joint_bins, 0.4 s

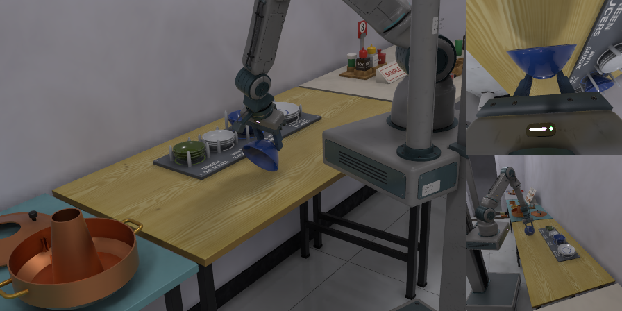R joints -60 39 -11 124 -43 30 -19, 378 238 92, 29 -35 -89, 91 39 15, 50. Torso joints 573. Base. Camera -896 1017 679, 82 -43 -38, -49 -87 -8

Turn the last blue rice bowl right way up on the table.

174 116 159 136 148 86 101 92 128 128 128 128
